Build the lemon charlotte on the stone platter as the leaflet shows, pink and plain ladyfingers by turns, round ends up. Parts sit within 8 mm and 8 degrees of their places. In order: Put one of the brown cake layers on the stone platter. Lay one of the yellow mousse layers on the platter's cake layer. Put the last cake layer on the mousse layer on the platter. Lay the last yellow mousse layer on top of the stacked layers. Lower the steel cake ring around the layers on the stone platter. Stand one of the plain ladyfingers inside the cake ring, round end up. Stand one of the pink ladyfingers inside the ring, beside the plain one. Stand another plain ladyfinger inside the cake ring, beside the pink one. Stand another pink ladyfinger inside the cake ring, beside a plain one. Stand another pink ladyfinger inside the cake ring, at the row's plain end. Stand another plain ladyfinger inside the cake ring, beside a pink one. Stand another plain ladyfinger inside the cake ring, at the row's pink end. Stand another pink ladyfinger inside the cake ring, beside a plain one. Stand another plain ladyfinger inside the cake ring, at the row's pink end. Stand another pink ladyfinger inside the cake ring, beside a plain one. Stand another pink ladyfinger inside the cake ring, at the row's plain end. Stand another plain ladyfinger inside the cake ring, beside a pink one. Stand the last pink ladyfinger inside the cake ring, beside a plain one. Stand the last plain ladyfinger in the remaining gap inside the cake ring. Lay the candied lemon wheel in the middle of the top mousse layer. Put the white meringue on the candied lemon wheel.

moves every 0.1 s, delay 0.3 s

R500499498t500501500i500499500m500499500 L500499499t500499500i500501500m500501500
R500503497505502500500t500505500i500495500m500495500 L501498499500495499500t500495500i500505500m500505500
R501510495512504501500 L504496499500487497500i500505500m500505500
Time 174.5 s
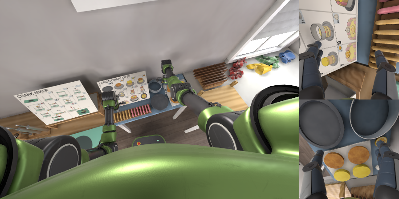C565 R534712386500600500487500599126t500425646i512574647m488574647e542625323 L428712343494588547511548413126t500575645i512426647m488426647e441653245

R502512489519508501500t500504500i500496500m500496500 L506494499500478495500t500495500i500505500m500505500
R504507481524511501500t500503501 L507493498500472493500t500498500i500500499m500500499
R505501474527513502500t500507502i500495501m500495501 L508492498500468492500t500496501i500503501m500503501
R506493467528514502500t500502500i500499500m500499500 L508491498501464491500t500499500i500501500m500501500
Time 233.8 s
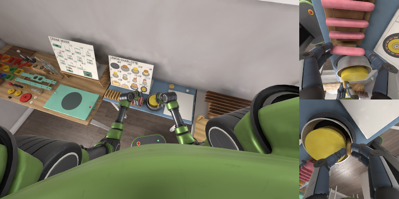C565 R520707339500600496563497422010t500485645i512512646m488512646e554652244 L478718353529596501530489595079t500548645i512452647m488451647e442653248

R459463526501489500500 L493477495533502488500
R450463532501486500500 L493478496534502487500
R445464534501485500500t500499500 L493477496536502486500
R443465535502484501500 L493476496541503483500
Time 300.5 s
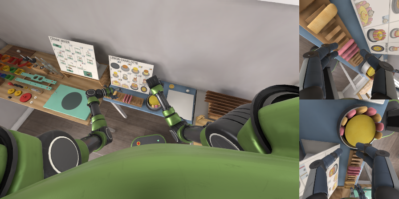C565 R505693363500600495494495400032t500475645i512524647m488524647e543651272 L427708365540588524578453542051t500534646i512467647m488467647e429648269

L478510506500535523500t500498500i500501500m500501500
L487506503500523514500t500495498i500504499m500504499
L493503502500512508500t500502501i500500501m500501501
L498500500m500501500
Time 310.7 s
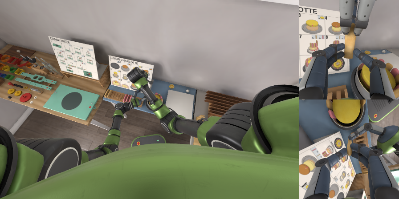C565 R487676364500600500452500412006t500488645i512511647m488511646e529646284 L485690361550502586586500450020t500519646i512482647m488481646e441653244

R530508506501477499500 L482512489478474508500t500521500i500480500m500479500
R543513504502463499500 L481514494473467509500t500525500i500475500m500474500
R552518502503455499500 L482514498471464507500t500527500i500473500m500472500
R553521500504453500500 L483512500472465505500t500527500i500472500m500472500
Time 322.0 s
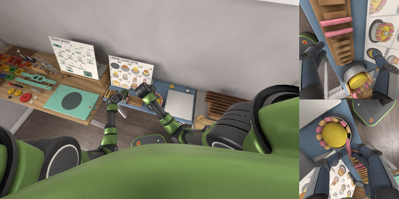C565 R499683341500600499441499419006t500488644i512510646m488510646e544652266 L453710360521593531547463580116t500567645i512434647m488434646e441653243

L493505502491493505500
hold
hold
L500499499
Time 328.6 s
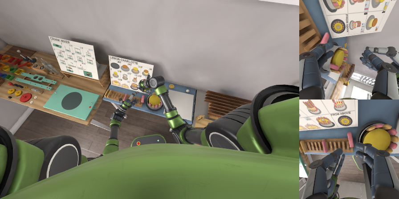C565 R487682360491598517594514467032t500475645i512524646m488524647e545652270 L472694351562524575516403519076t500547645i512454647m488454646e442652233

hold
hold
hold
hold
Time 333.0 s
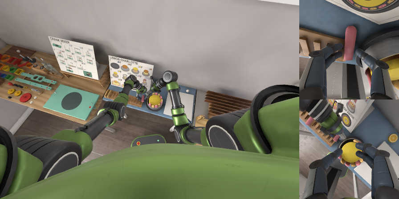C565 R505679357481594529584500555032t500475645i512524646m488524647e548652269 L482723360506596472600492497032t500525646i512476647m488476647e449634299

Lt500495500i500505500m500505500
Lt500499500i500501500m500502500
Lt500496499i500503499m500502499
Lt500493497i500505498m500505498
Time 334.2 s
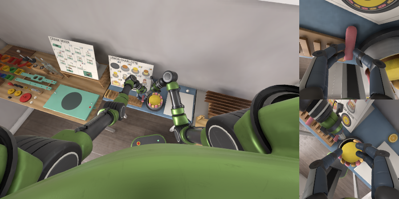C565 R505679357481594529584500555032t500475645i512524646m488524647e548652269 L482723360506596472600492497018t500518645i512483647m488483647e449634299

L499499498
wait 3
L500495498
R499500499 L500490498501501501500
L499483498507505502500
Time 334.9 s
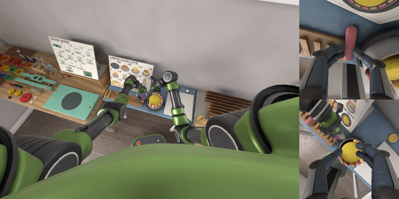C565 R505679357481594529584500555032t500475645i512524646m488524647e548652269 L482723360506596472600492497018t500518645i512483646m488483646e449634298

L498478497515511503500t500497499i500503499m500503499
L496476494527520505500t500499500i500502500m500502500
L493476492538527505500t500499500
L492478491544531503500t500502502i500500501m500500501
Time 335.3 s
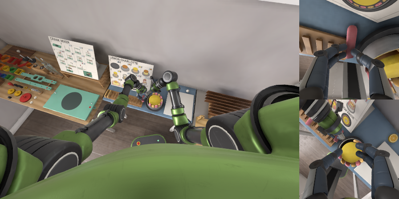C565 R505679357481594529584500555032t500475645i512524646m488524647e548652269 L482720360505597475600494494008t500512643i512488645m488487645e449636296

R500499499 L493483493536525501500t500500502i500502501m500502501
Lt500499502
Lt500497501i500503501m500503501
L499498500t500496500i500504500m500504500
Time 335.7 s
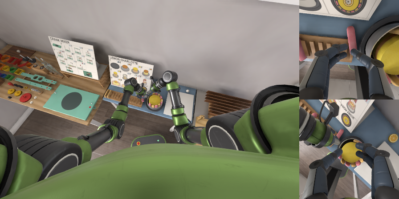C565 R505679357481594529584500555032t500475645i512524646m488524647e548652269 L480715359499600506596503471007t500512644i512488645m488488645e447646276

L500499500t500495500i500504500m500504500
R500499499 Lt500495500i500505500m500505500
Lt500499500i500501500m500501500
R500499498 Lt500496498i500503499m500503499
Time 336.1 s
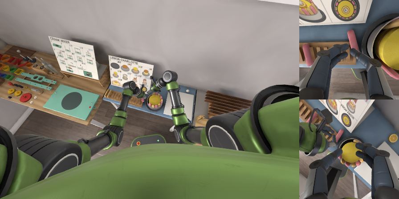C565 R505679357481594529584500555032t500475645i512524646m488524647e548652270 L479712359501597525591509460003t500510646i512491647m488490647e446649268

L500500499498499500500t500500499i500499499m500499499
L501500501496497500500t500509500i500491500m500491500
L502502503491493501500t500517501i500484501m500484501
L503503504486490501500t500517501i500484501m500484501
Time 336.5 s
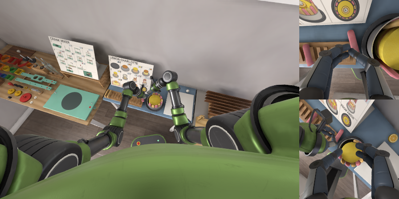C565 R505679357481594529584500555032t500475645i512524646m488524647e548652270 L479712359501597525591509460000t500506645i512495646m488494646e446650267

L504505505481487500500
L504505505479485500500i500494500
L504506505477484499500
L504506505477484498500
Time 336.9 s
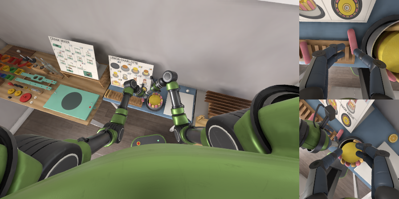C565 R505679357481594529584500555032t500475645i512524646m488524647e548652270 L480713360499599515594506466024t500521646i512480647m488480647e447648271

L504506505477484497500
L504505505478484496500
L503504504482487496500
L502503503486490496500
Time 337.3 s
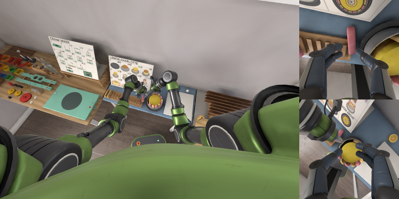C565 R505679357481594529584500555032t500475645i512524646m488524647e548652270 L481715361499600491598499481031t500524646i512476647m488477647e449643284

L501502501491493497500
hold
hold
hold
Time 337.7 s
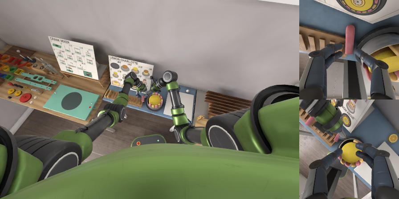C565 R505679357481594529584500555032t500475645i512524646m488524647e548652269 L482717362505596472600493495031t500524646i512476647m488477647e449636296

hold
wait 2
L500502498501500500500
L501506497502500500500
L501511496503500500500
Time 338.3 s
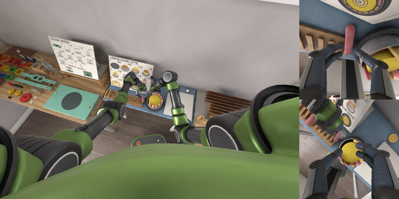C565 R505679357481594529584500555032t500475645i512524646m488524647e548652269 L482717362507595470600492498031t500524646i512476647m488477647e449634299

L501515495
L500515495502499500500
L500513495
L500509496
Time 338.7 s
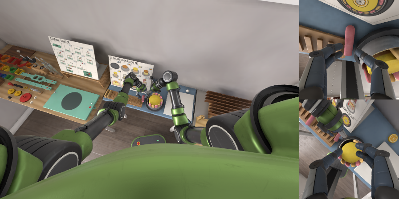C565 R505679357481594529584500555032t500475645i512524646m488524647e548652269 L483719362507596471600492498031t500524646i512476647m488477647e449634299

L500506497501500500500
hold
hold
Lt500501500
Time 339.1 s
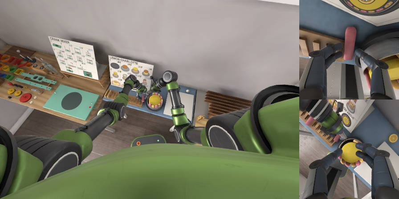C565 R505679357481594529584500555032t500475645i512524646m488524647e548652269 L483723361507596472600492499031t500524646i512476647m488477647e449634299

L501501498
hold
Lt500502500m500499500
Lt500497500i500505500m500504500
Lt500496500
Li500505500
Lt500496500i500506499m500504500
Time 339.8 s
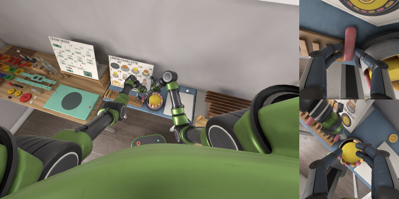C565 R505679357481594529584500555032t500475645i512524646m488524647e548652270 L483724361507596473600492499030t500524645i512476647m488477646e450634299

L500500498t500496501i500506500m500504501
Lt500501500i500501500m500504500
Lt500498499i500502499m500501500
Lt500494497i500504498m500502498
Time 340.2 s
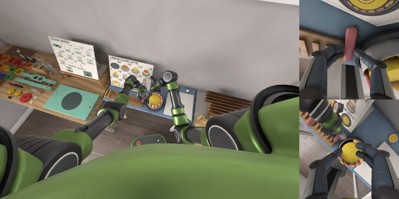C565 R505679357481594529584500555032t500475645i512524646m488524647e548652270 L483724361507596473600492498022t500520645i512481647m488480646e450634299

hold
Li500504499m500503499
hold
Lt500495499
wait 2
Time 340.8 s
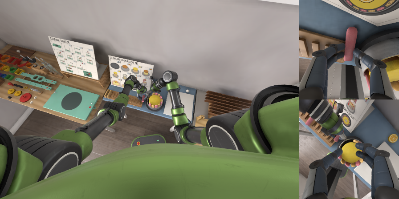C565 R505679357481594529584500555032t500475645i512524646m488524647e548652269 L483724360507596473600492499020t500519645i512483646m488482646e449634298

L500499499t500497499i500502499m500502499
Lt500500499i500501500m500500499
L500499500t500502500i500498500m500498500
Lt500503500i500497500m500497500
L500498501501500501500i500497500
L500497502502500502500
L500497505504501505500
L501499508505502507500t500501500i500498500
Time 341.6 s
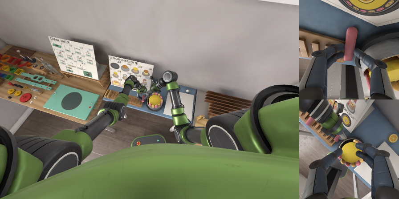C565 R505679357481594529584500555032t500475645i512524646m488524647e548652269 L483724361507596473600492499023t500521645i512481647m488480646e449634299

L501501510506502508500m500499501
L501502510506502508500
L501504507505502506500
L501504504504501505500t500501500
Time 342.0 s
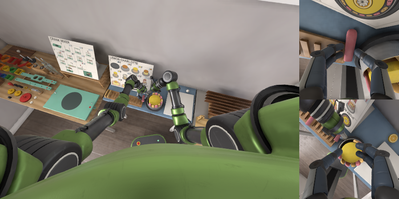C565 R505679357481594529584500555032t500475645i512524646m488524647e548652269 L483723362505597475600495498026t500522645i512479647m488479646e450634298

L500504501
L500503500502500502500
hold
hold
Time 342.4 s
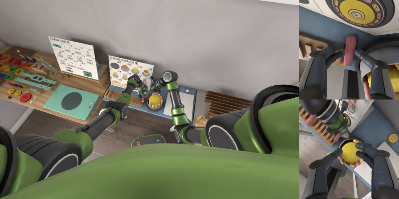C565 R505679357481594529584500555032t500475645i512524646m488524647e548652269 L483725365496598481600503496028t500523645i512478647m488478647e452633299

hold
hold
Lt500496500i500505500m500505500
hold
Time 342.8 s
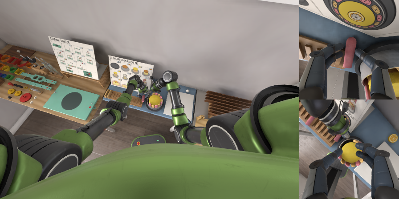C565 R505679357481594529584500555032t500475645i512524646m488524647e548652269 L483726365494598483600505496029t500524645i512478647m488478647e453634299

Lt500496500i500505500m500505500
Lt500496500i500505500m500506500
Lt500499500i500501500m500502500
Lt500496499i500503499m500504499
Lt500495498i500504498m500504498
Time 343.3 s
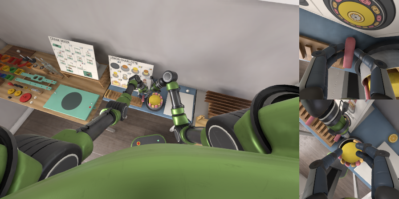C565 R505679357481594529584500555032t500475645i512524646m488524647e548652269 L483726365494598483600505496023t500521645i512481647m488481647e453634299

Lt500493498i500505498m500506498
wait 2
R499499499 L500495499
L500489498502501501500
L499480495506505502500
R499499498 L498473491513509503500
L496469485522516504500
L494469479531522505500
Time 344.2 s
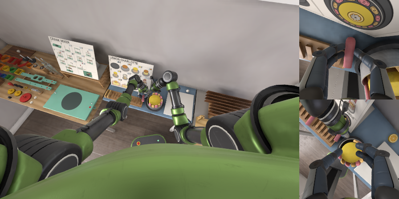C565 R505679357481594529584500555032t500475645i512524646m488524647e548652269 L483725366494598483600505496020t500520645i512483647m488482647e453634298

L492469474539527504500
L490469471545531502500
L489469470548533498500
L487470470550534494500
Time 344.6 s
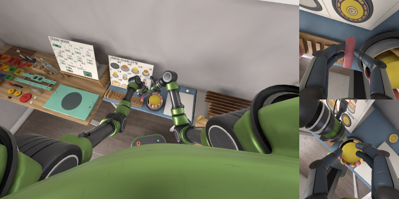C565 R505679357481594529584500555032t500475645i512524646m488524647e548652269 L482717363490599503598510484020t500520645i512483647m488482647e450644281

L487472471549534489500
L487474473547533486500
L487477475544532482500
L488480477542531479500
